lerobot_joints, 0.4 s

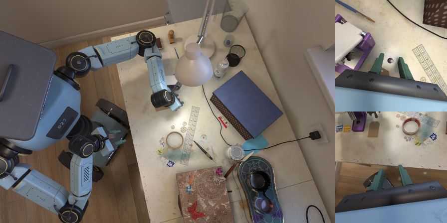R joints 63 10 -60 130 -122 100 38, 312 76 130, 27 51 -82, 88 -47 0, 39. L joints 61 62 -64 115 -131 107 108, 438 397 31, 22 45 -86, 90 -44 0, 39. Torso joints 123. Camera 573 52 1099, -14 23 -96, 86 51 0
{"right_j1.pos": 63.3, "right_j2.pos": 9.7, "right_j3.pos": -59.5, "right_j4.pos": 129.7, "right_j5.pos": -122.4, "right_j6.pos": 99.7, "right_j7.pos": 38.4, "right_grip.pos": 36, "left_j1.pos": 60.7, "left_j2.pos": 61.9, "left_j3.pos": -63.6, "left_j4.pos": 115.4, "left_j5.pos": -130.7, "left_j6.pos": 107.0, "left_j7.pos": 108.2, "left_grip.pos": 36, "t1.pos": 123.0}

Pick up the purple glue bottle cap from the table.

{"right_j1.pos": 63.3, "right_j2.pos": 9.7, "right_j3.pos": -59.5, "right_j4.pos": 129.6, "right_j5.pos": -122.4, "right_j6.pos": 99.7, "right_j7.pos": 38.3, "right_grip.pos": 36, "left_j1.pos": 59.8, "left_j2.pos": 61.8, "left_j3.pos": -64.0, "left_j4.pos": 115.1, "left_j5.pos": -131.6, "left_j6.pos": 105.9, "left_j7.pos": 108.4, "left_grip.pos": 36, "t1.pos": 123.0}
